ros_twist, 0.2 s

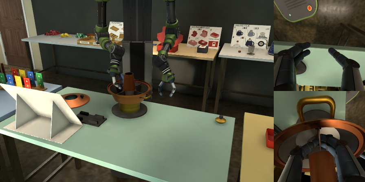R 376 -75 148, 9 30 -95, -82 57 9, 0, tips 0 -8 145, 12 7 146, -12 7 146. L 281 229 63, 21 -7 -97, 34 94 0, 48, tips 0 33 146, 12 -32 146, -12 -32 147. Base. Camera 1799 143 736, -92 -7 -40, -8 100 -1

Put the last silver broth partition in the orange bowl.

right_twist: {linear: {x: 0.002, y: 0.002, z: 0.008}, angular: {x: 0.00, y: 0.00, z: 0.00}}
right_gripper: {position: 0.000}
right_thumb: {thumb_x: 0.000, thumb_y: -0.023, thumb_z: 0.010}
right_index: {index_x: 0.000, index_y: 0.021, index_z: 0.009}
right_middle: {middle_x: 0.000, middle_y: 0.021, middle_z: 0.008}
left_twist: {linear: {x: 0.000, y: 0.000, z: 0.000}, angular: {x: 0.00, y: 0.00, z: 0.00}}
left_gripper: {position: 0.048}
left_thumb: {thumb_x: 0.000, thumb_y: 0.000, thumb_z: 0.000}
left_index: {index_x: 0.000, index_y: 0.000, index_z: 0.000}
left_middle: {middle_x: 0.000, middle_y: 0.000, middle_z: 0.000}
cmd_vel: {linear: {x: 0.000, y: 0.000}, angular: {z: 0.00}}
